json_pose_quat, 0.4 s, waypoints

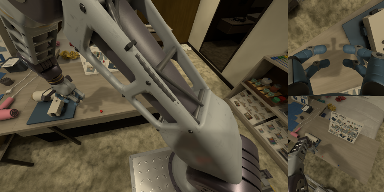R 693 467 101, 0 0 -100, 48 88 0, 33, tips 19 -27 130, 18 22 130, -18 23 131, -18 -22 131. Base. Camera 292 175 559, 62 -12 -78, -20 -98 0
{"arm": {"position": [0.693, 0.467, 0.101], "rotation": [0.002, 0.249, 0.968, -0.001], "gripper": 0.033, "thumb": [0.019, -0.027, 0.130], "index": [0.018, 0.022, 0.130], "middle": [-0.018, 0.023, 0.131], "ring": [-0.018, -0.022, 0.131]}, "base": [0.000, 0.000, 0.000]}

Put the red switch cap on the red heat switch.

{"arm": {"position": [0.675, 0.425, 0.075], "rotation": [0.002, 0.329, 0.944, -0.004], "gripper": 0.020, "thumb": [0.019, -0.020, 0.129], "index": [0.018, 0.018, 0.129], "middle": [-0.018, 0.018, 0.129], "ring": [-0.018, -0.018, 0.129]}}
